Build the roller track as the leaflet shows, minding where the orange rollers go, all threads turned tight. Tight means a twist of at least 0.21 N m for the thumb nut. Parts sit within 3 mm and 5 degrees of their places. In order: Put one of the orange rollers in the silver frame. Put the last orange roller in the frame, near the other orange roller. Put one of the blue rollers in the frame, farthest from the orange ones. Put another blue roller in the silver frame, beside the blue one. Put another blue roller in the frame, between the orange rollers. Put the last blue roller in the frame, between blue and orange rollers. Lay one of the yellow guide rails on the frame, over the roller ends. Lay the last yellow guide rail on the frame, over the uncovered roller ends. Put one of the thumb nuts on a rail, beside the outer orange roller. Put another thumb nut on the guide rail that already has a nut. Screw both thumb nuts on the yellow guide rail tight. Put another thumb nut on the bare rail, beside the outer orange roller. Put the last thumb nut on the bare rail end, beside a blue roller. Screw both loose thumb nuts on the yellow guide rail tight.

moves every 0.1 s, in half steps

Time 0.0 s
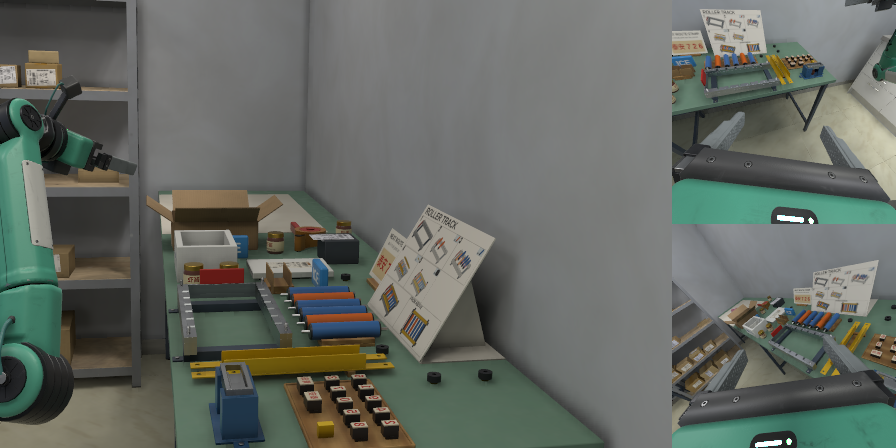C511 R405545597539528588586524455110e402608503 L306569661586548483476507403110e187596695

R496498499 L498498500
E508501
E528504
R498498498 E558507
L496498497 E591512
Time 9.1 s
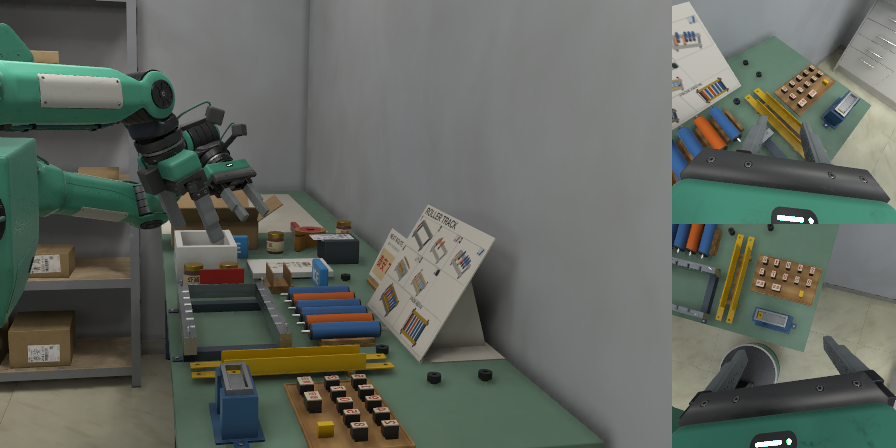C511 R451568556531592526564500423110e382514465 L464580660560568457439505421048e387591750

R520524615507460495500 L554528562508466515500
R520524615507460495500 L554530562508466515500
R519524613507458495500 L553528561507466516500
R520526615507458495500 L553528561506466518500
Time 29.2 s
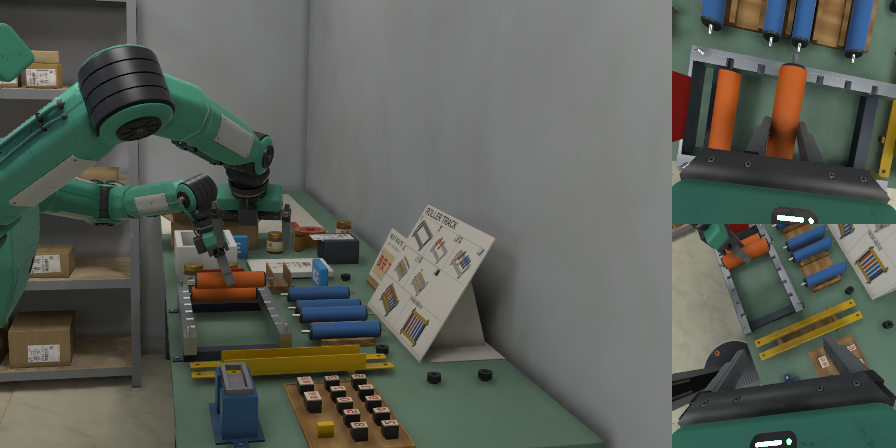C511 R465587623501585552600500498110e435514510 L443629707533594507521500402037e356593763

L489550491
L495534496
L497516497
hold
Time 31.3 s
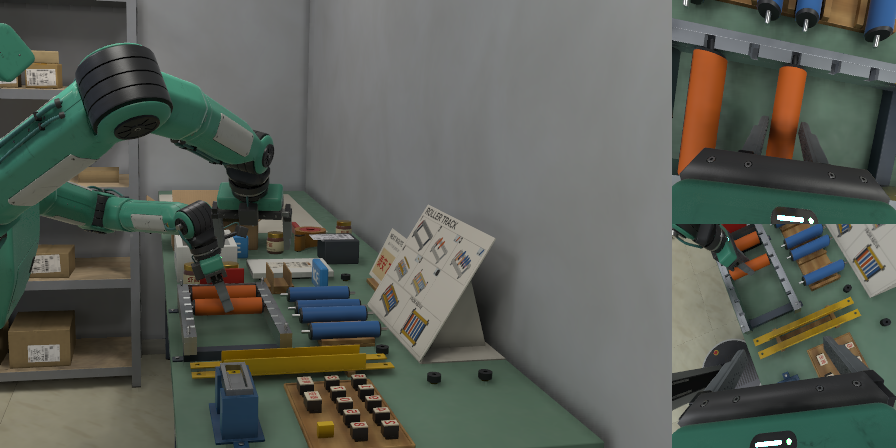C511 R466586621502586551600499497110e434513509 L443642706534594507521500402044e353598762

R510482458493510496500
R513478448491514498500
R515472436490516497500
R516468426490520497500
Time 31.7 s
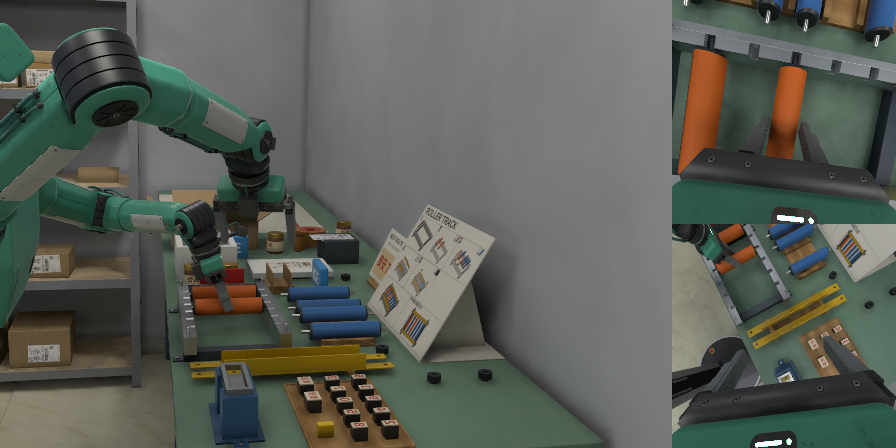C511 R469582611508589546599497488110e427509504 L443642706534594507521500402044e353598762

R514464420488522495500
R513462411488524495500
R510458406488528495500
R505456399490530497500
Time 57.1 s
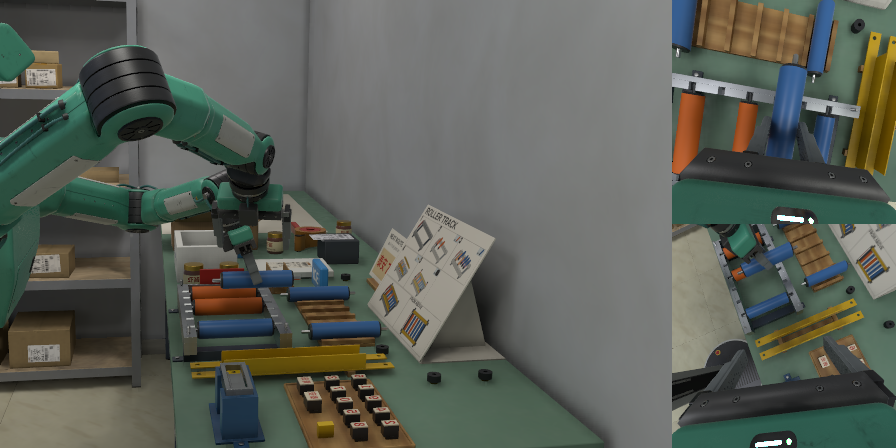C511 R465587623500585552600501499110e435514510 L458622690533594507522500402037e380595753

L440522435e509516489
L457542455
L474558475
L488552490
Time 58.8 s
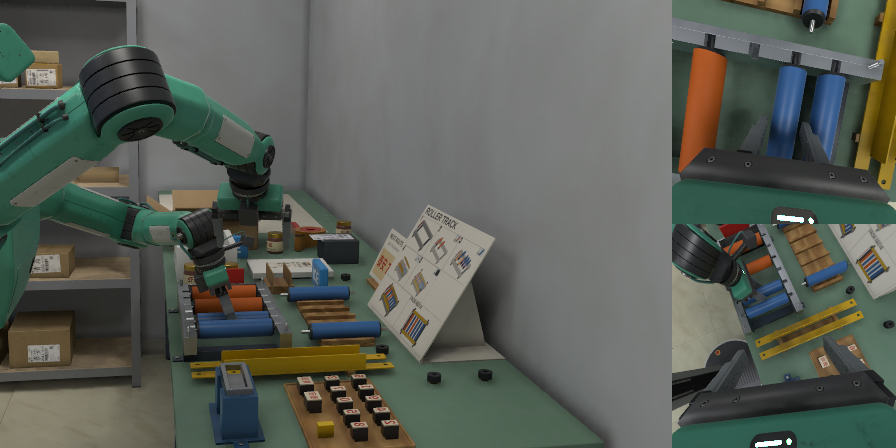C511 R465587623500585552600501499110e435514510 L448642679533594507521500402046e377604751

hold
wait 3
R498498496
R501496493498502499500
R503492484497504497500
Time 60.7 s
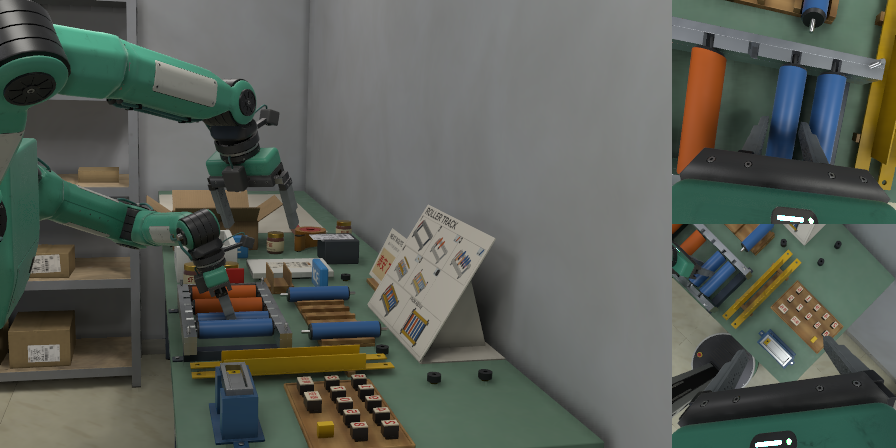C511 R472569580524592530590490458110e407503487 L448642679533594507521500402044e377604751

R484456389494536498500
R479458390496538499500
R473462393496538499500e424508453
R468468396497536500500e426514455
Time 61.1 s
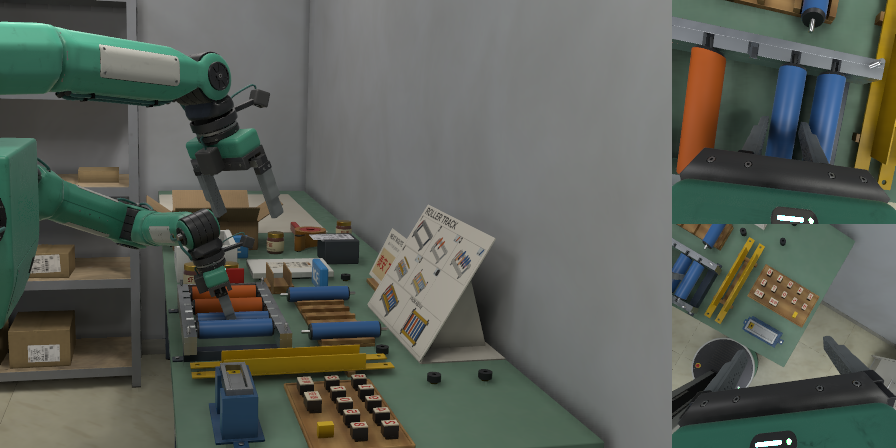C511 R468560557532593520576488437110e390505475 L448642679533594507521500402044e377604751

R463474402499536502500
R460480408502534501500
R458486417503532503500
R459490425503532503500
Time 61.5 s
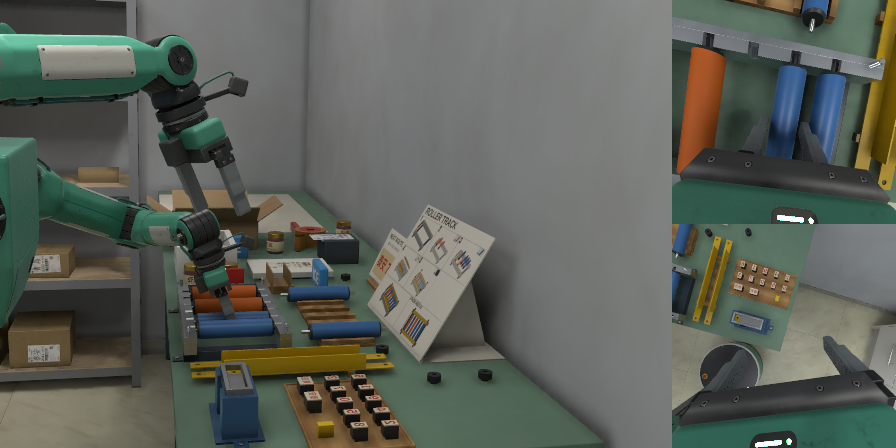C511 R461556538535593514559490420110e376513465 L448642679533594507521500402044e377604751

R459494434503530503500
R460498442505528504500
R462502449505524504500
R464506456505522504500
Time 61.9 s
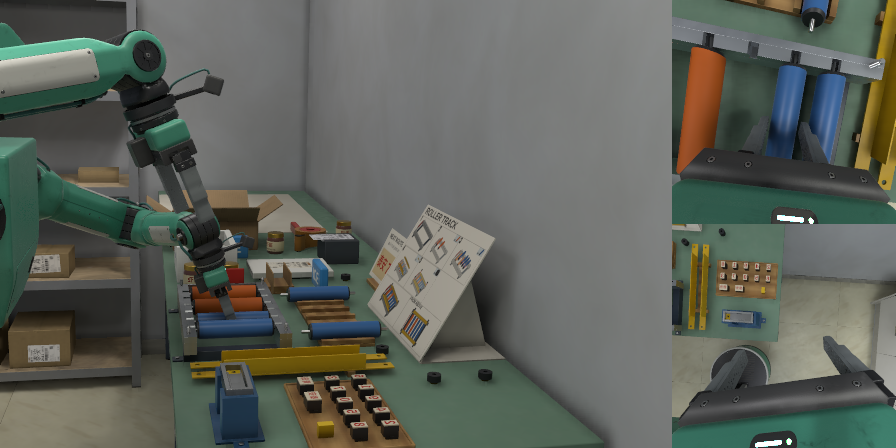C511 R453556526535593510542494410110e367523457 L448642679533594507521500402044e377604751

R465508464503520503500e480546477
R468506470503518503500e487544481
R473506477503516503500e493542484
R476508482503514503500e496534489
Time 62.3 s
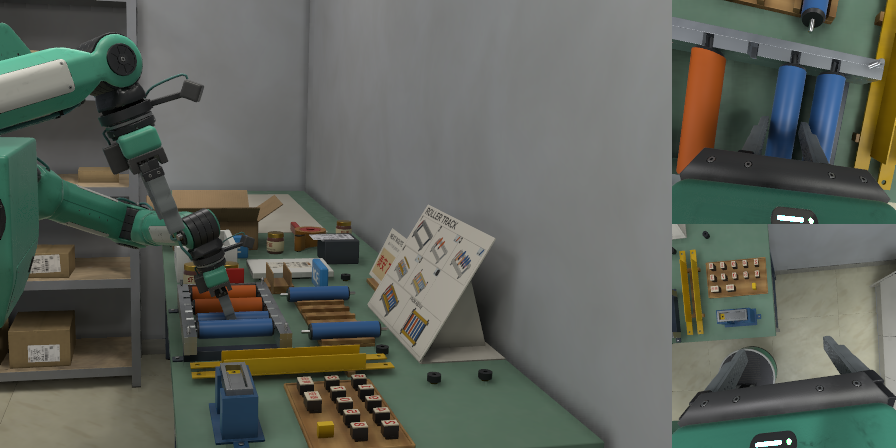C511 R447558519535593508530497405110e364533453 L448642679533594507521500402044e377604751

R480508486503512503500e498530490
R482506487502510501500e501526493
R484504491500508503500e502524491
R487502494e504516495
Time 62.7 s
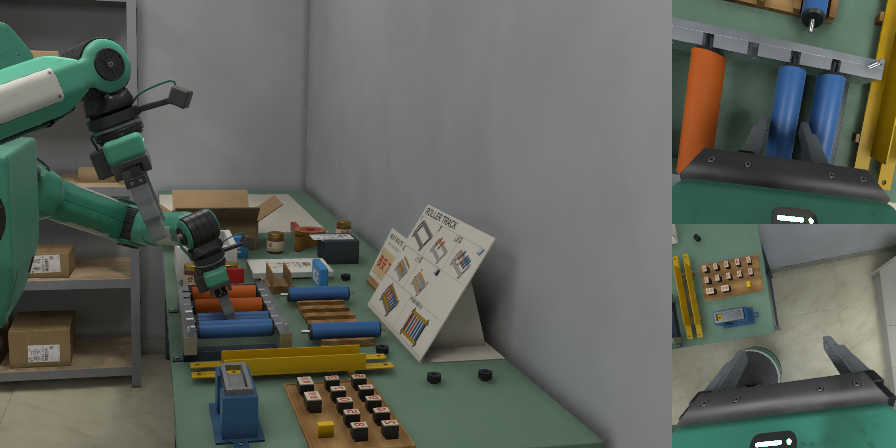C511 R444559516534594507523499403110e363540451 L448642679533594507521500402044e377604751

R490502497502504501500e505516497
hold
R494500500
hold
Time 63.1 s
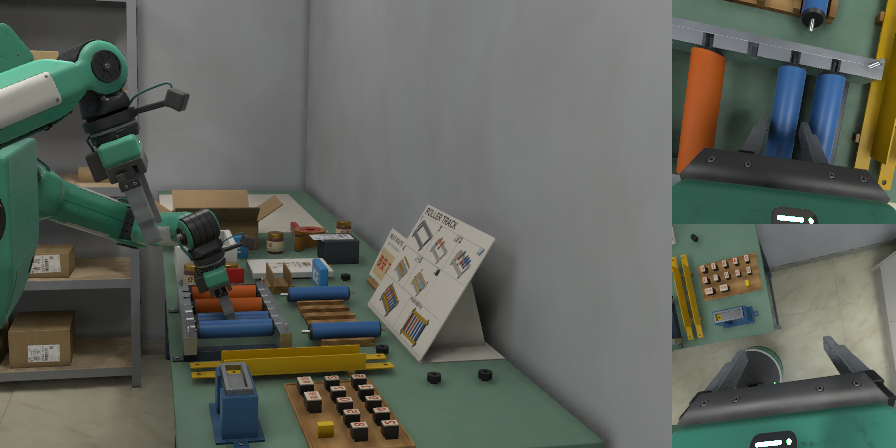C511 R443560516534594508521500402110e363542450 L448642679533594507521500402044e377604751

hold
R497498500
hold
hold
R496498502
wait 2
R501502514500496500500 L499486502
R504506532500490497500 L499468502
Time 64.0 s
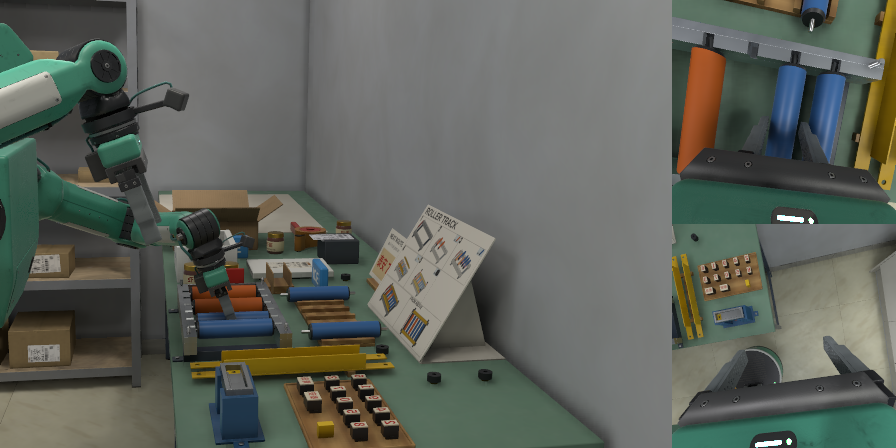C511 R443560517534594508522500402110e364542450 L448641679533594507521500402044e377604751

R512514560500478497500 L502440501
R516520585501470496500 L509420502500500500504
R521524602502464494500 L539424507
R523524612502460494500 L571440513
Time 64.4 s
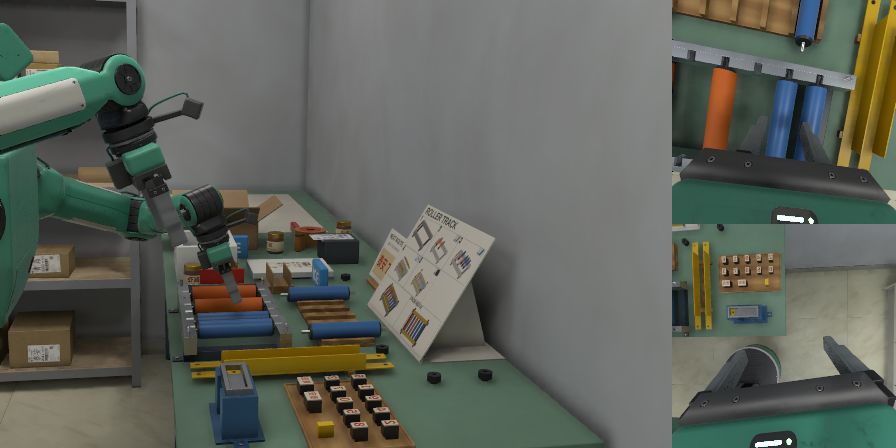C511 R446564532534593514540499408110e371533453 L452628680533594507521500402048e382599750

R523526615504460495500 L595466518
R523526615505460494500 L605486519
R522526613505458494500 L611498518
R522524613507458495500 L609498517500498497500
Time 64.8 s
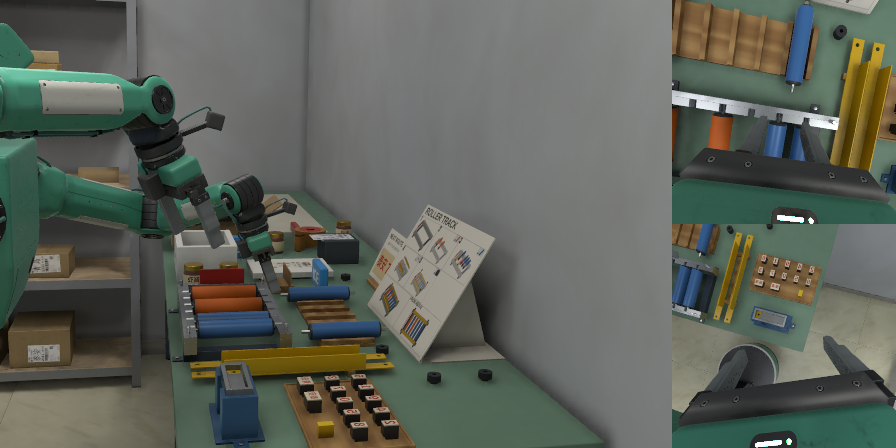C511 R451570555531592525564499424110e382516464 L473624683532594507521500402048e393596744

R522524613507460495500 L609498520
R520524612507460495500 L609500520
R519526613507458495500 L608502519
R520526612508460497500 L602508516
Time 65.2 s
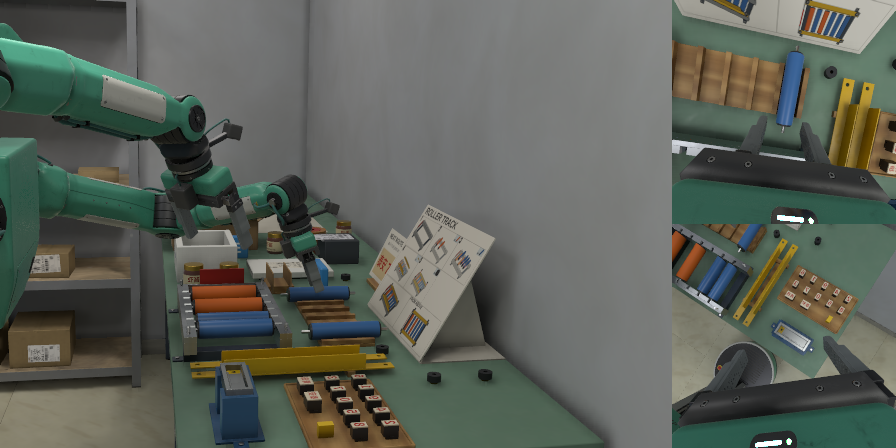C511 R456575576525590535582500442110e399506478 L494624687532594507522500403048e404593734

R520526612508460497500e596496572 L579530512
R520524612508460497500e597508575 L552550510
R518524611507460498500e597518578 L523554507
R518524611507460498500e593526579 L506540502
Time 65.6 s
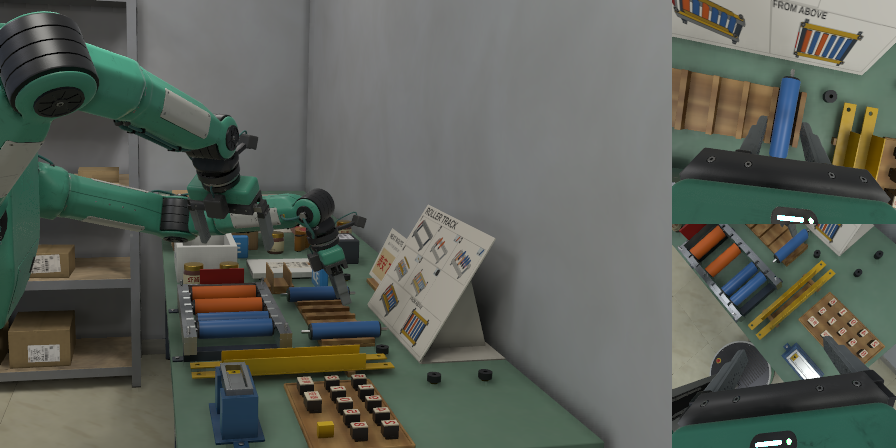C511 R461582601513588546596501471110e418506494 L509632689533594507522500402048e409595728

R518522605507462498500e587534577 L497518500
R516522595507464498500e578540572
R510516572505474497500e558534555 L497498500
R506510545504484498500e538524535
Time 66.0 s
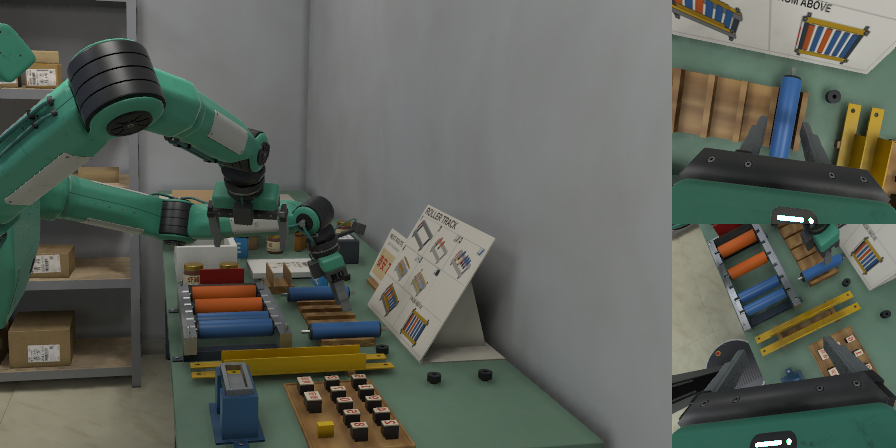C511 R464587621502586551600501495110e433513508 L509635689533594507522500402048e408596728

R502502520503492500500
hold
R498498499
hold
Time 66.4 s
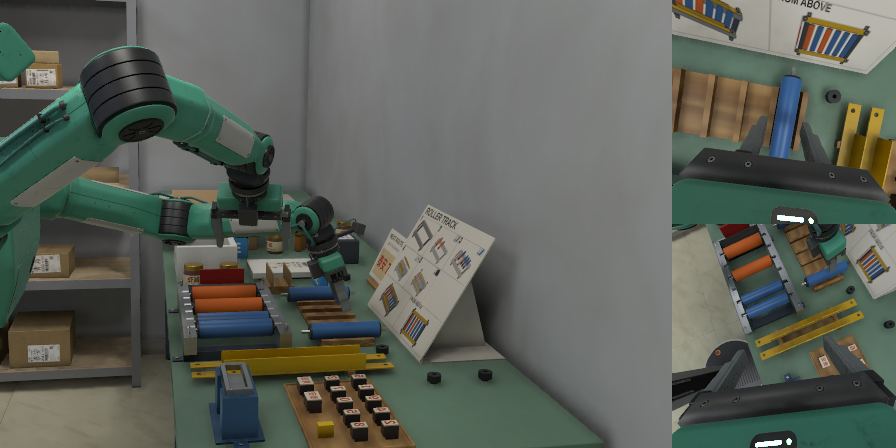C511 R465587623500585552600501498110e435514510 L509635689533594508522500402048e408596728

hold
hold
L500512497
L500528494
L501546493
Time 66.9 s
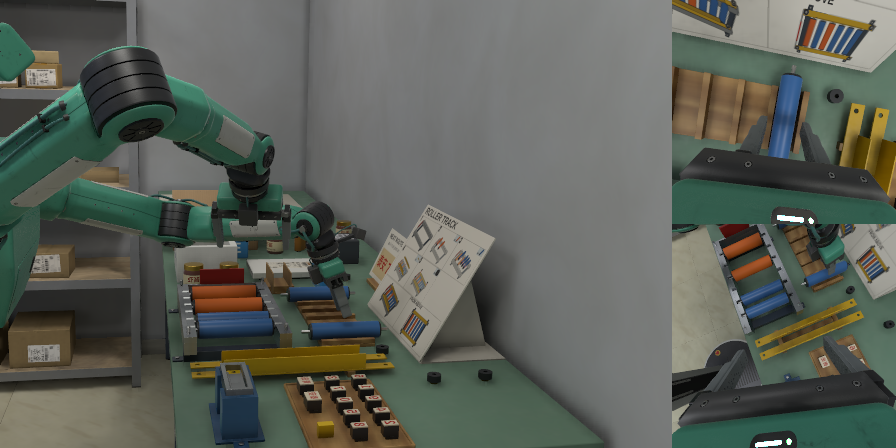C511 R465587623500585552600501498110e435514510 L509639689533594508522500402048e408597727

L501552496500502500500
L500548497
L497536500
L497518500
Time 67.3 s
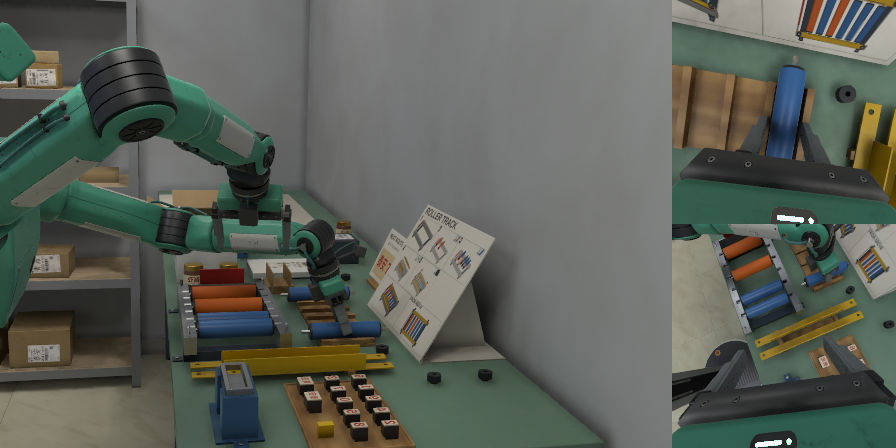C511 R465587623500585552600501498110e435514510 L509648688533594507521500402048e408601726

L497506500
hold
L498498499500500500460
L498498499500500500460
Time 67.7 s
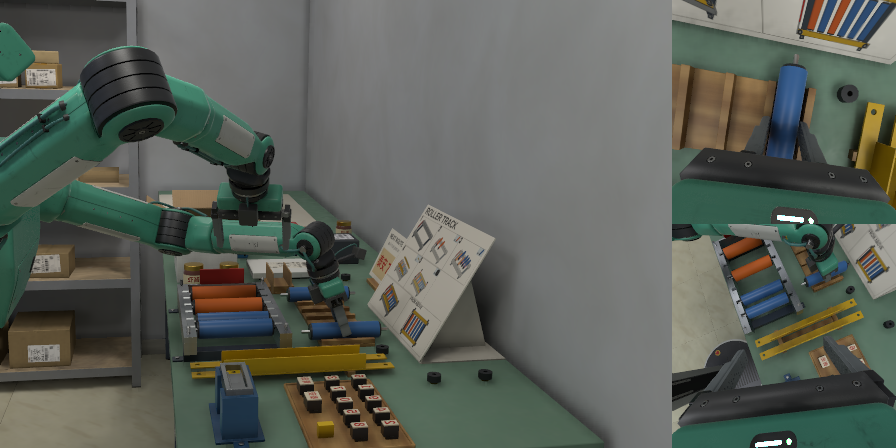C511 R465587623500585552600501498110e435514510 L510649688533594507521500402041e407602726

L498496499500500500460
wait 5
L497496500
hold
L497496500
hold
hold
L497482500
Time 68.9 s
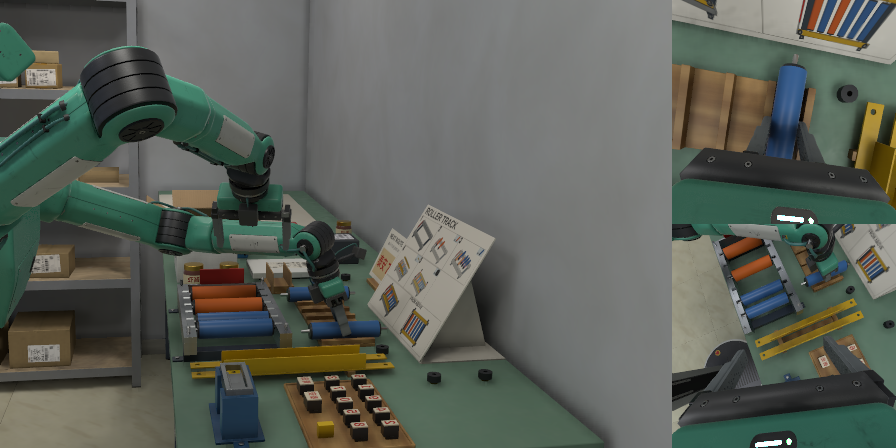C511 R465587623500585552600501498110e435514510 L509648688533594507521500402037e407602726

L497464500
L498436499
L494412500
L481396507
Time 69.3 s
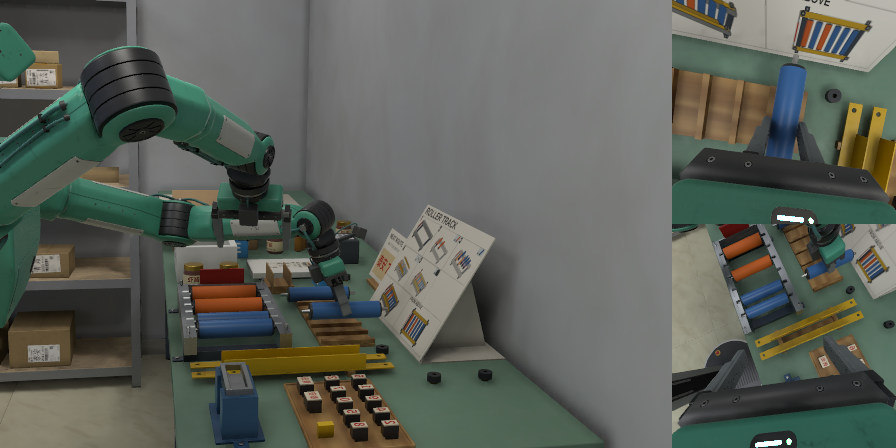C511 R465587623500585552600501498110e435514510 L509634688533594507521500402037e409597727

L457402516
L430430530
L407460541
L393486548
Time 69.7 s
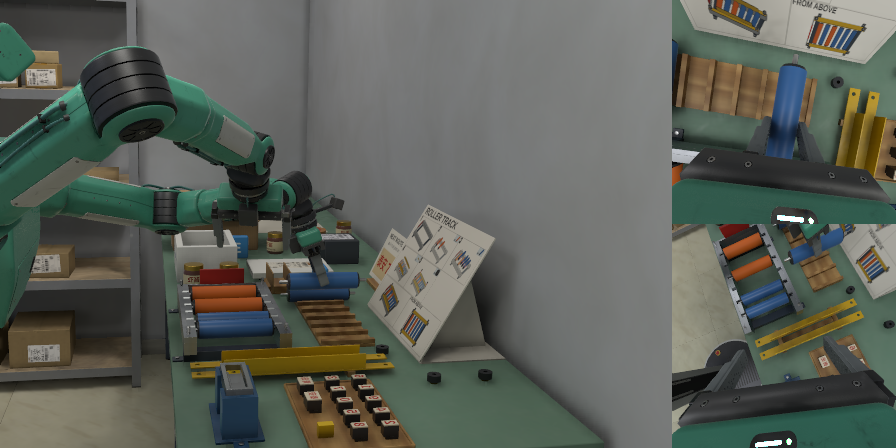C511 R465587623500585552600501498110e435514510 L494622695534594507521500402037e401592738

L392496549
L392500547
R498498499 L392500547
L392500547
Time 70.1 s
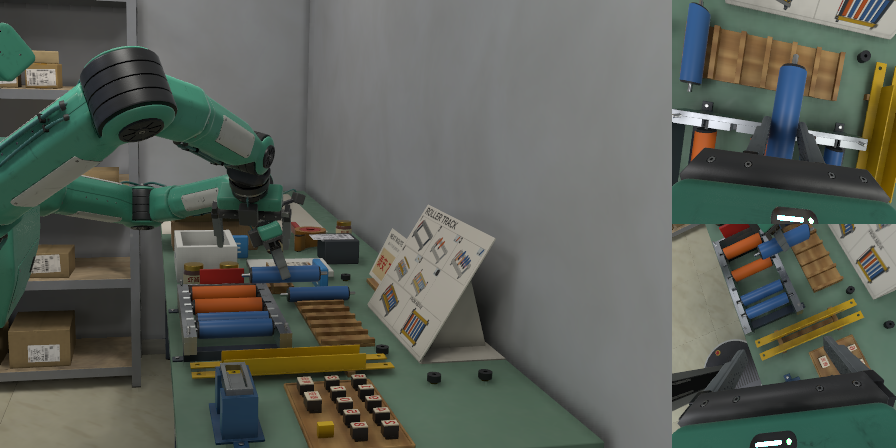C511 R465587623500585552600501498110e435514510 L472622705533594507521500402037e382592752

L392500547
L392500547
L393500545
L401508542
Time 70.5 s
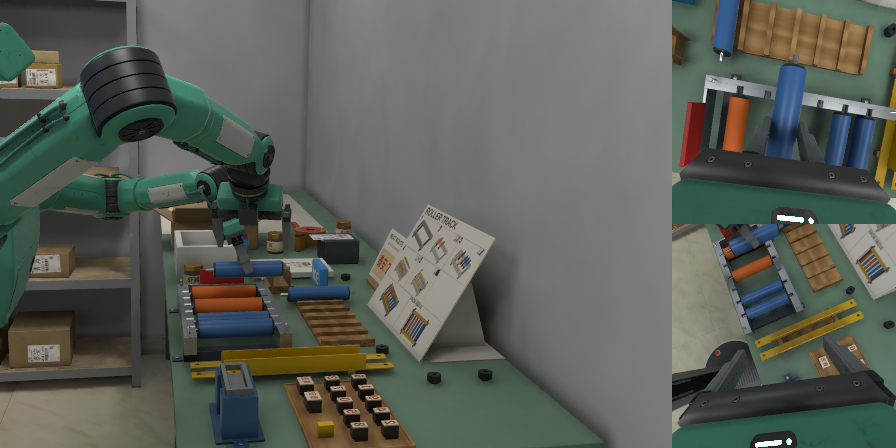C511 R465587623500585552600501498110e435514510 L451622715533594507521500402037e360589763

L415518538
L439540525
L464554514
L483554504
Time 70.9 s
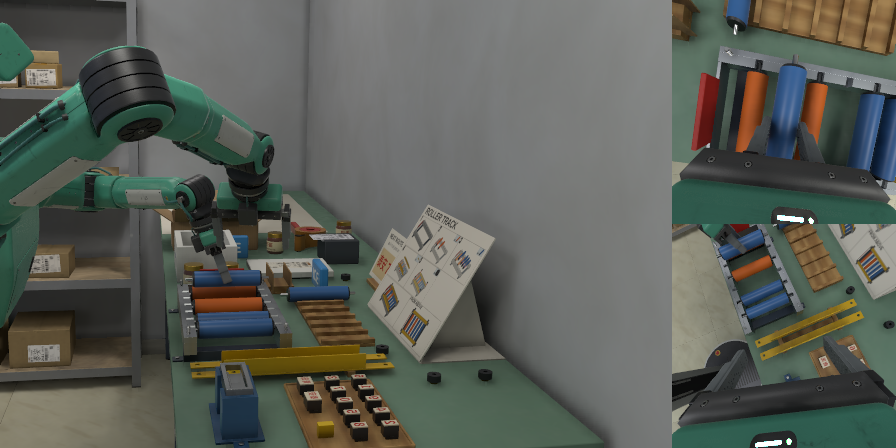C511 R465587623500585552600501498110e435514510 L440631720533594507521500402037e344586767

L494538500
L497518497
L498504499501498498500
hold
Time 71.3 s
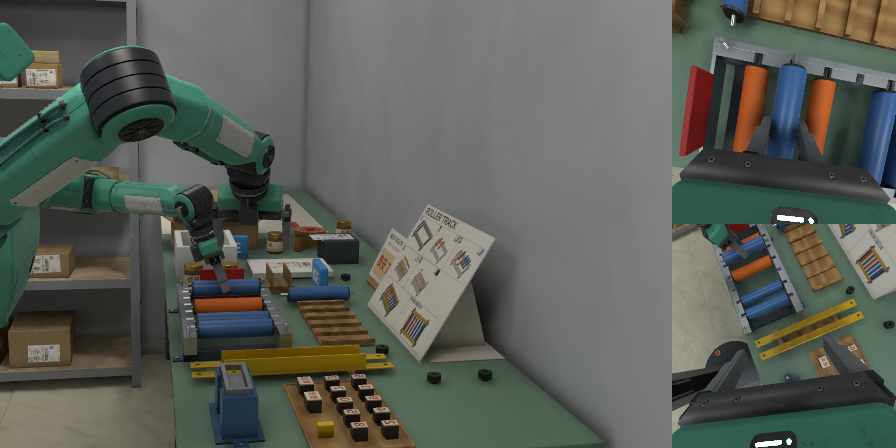C511 R465587623500585552600501498110e435514510 L439635720533594507522500402037e343587767

L497496497
L497498497
L497504497500502500500
L498514496
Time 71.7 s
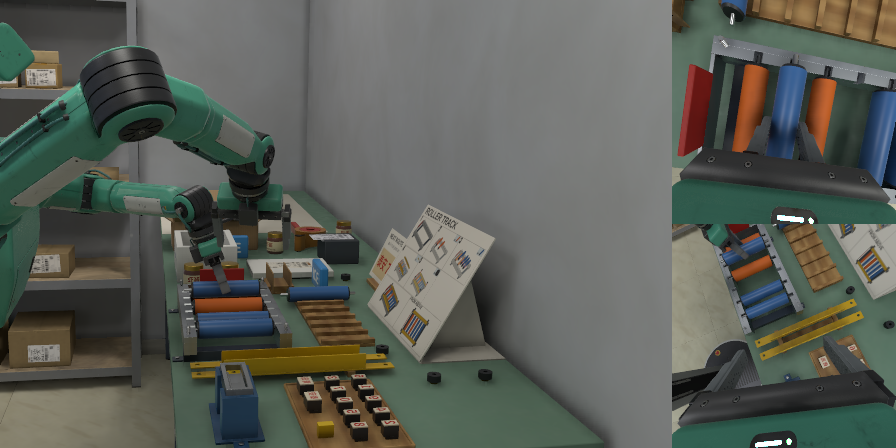C511 R465587623500585552600501498110e435514510 L439636720533594507521500402037e343587767

L500522497
L500524497e503504500
L498522499
L498516499500500500510
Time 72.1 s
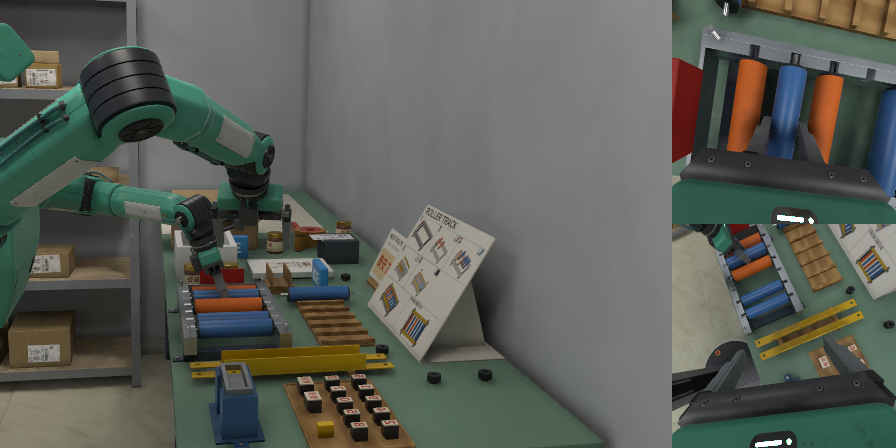C511 R465587623500585552600501498110e435514510 L439642720533594507521500402037e343588767

L497510497500500500507
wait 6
L500498497
hold
hold
hold
hold
R499496492498502499500
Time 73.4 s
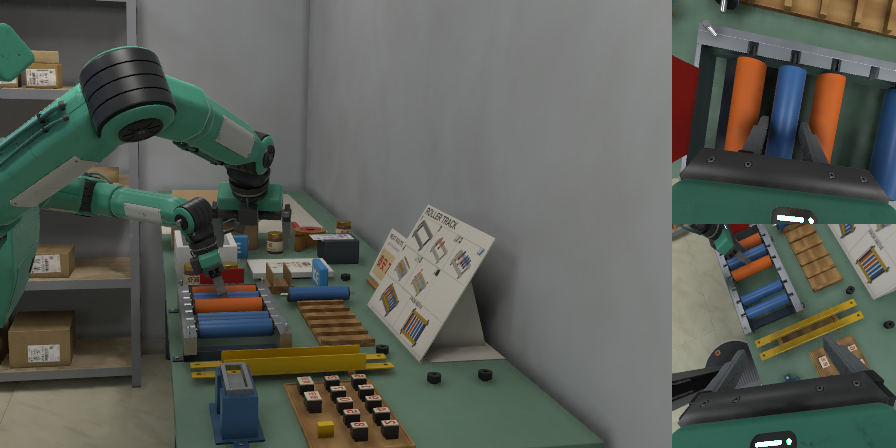C511 R465587623500585552600501498110e435514510 L439643719533594507521500402044e343588766

R503492484497504497500
R507488474497506497500
R508484462494508498500
R513480451491512498500
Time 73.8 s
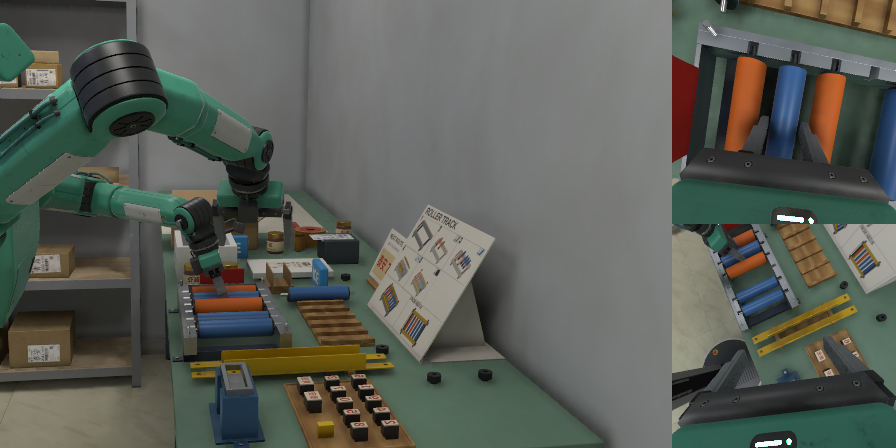C511 R466585619504587550600499494110e432512507 L439643719533594507521500402044e343588766

R515474442490516497500
R516470432490518497500
R514466422490520497500 L498498499
R513462414488524495500
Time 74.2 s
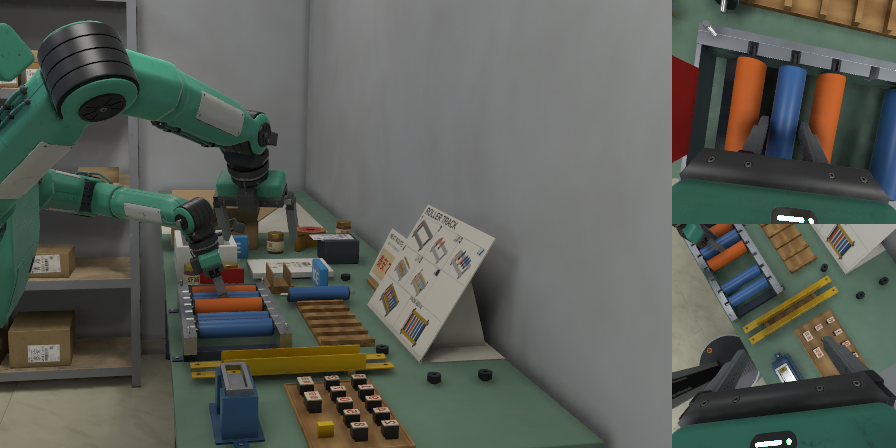C511 R470580606511590542598496482110e424507500 L439643719533594507521500402044e343588766

R510458406488526495500
R506456400490528497500
R503454395490532497500
R499454391490534497500
